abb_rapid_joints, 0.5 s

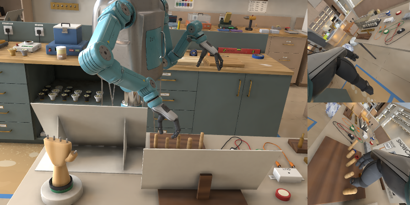R joints 35 69 -89 123 -5 -57 96, 317 -293 86, 0 0 -100, 100 -7 0, 42, tips 15 18 124, 24 75 125, 6 75 125. L joints 10 6 -15 141 -3 -112 15, 370 176 278, 0 0 -100, -100 0 0, 96, tips 15 12 123, 21 -106 124, 4 -106 125. Torso joints 449. Base. Camera 645 -1321 686, -33 86 -39, 92 38 5
T_ROB_R: MoveAbsJ [35.0,68.7,-89.3,123.3,-4.7,-56.9,95.7], vmax, fine, tool0;
T_ROB_R: g_MoveTo 41.8;
T_ROB_R: Set_thumb [14.7,18.5,124.0];
T_ROB_R: Set_index [24.0,75.3,125.0];
T_ROB_R: Set_middle [6.1,75.2,125.0];
T_ROB_L: MoveAbsJ [10.5,5.9,-15.5,141.2,-2.5,-111.8,15.4], vmax, fine, tool0;
T_ROB_L: g_MoveTo 96.0;
T_ROB_L: Set_thumb [15.1,12.0,123.1];
T_ROB_L: Set_index [21.2,-105.7,124.2];
T_ROB_L: Set_middle [4.1,-106.2,125.3];
Set_torso [448.9];
Set_base [0.0,0.0,0.0];

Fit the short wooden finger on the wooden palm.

T_ROB_R: MoveAbsJ [33.4,66.0,-89.2,118.4,-6.3,-54.9,96.8], vmax, fine, tool0;
T_ROB_R: g_MoveTo 29.2;
T_ROB_R: Set_thumb [14.8,25.1,124.1];
T_ROB_R: Set_index [24.0,68.7,125.0];
T_ROB_R: Set_middle [6.0,68.5,124.9];
